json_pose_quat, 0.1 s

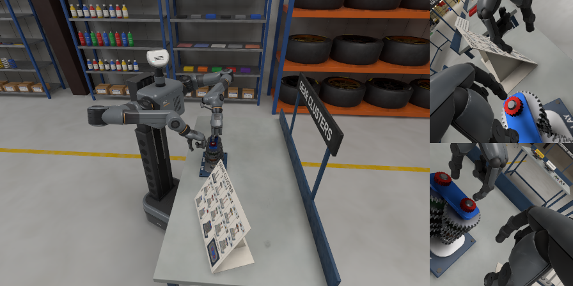R 472 -221 1110, 2 3 -100, 77 64 4, 31, tips 17 14 123, 26 79 125, 6 43 74, -13 40 66. L 480 -59 1099, 0 -3 -100, -56 83 -2, 31, tips 17 -14 124, 26 -78 125, 6 -44 74, -13 -40 66. Base. Camera 1071 -1065 1881, -41 70 -58, 86 50 0
{"right": {"position": [0.472, -0.221, 1.110], "rotation": [0.002, 0.425, 0.905, 0.019], "gripper": 0.031, "thumb": [0.017, 0.014, 0.123], "index": [0.026, 0.079, 0.125], "middle": [0.006, 0.043, 0.074], "ring": [-0.013, 0.040, 0.066]}, "left": {"position": [0.480, -0.059, 1.099], "rotation": [0.005, 0.290, -0.957, 0.014], "gripper": 0.031, "thumb": [0.017, -0.014, 0.124], "index": [0.026, -0.078, 0.125], "middle": [0.006, -0.044, 0.074], "ring": [-0.013, -0.040, 0.066]}, "base": [0.000, 0.000, 0.000]}

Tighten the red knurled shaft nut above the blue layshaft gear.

{"right": {"gripper": 0.030}, "left": {"position": [0.489, -0.077, 1.096], "rotation": [0.000, 0.369, -0.929, 0.015], "gripper": 0.030, "index": [0.027, -0.079, 0.125]}}
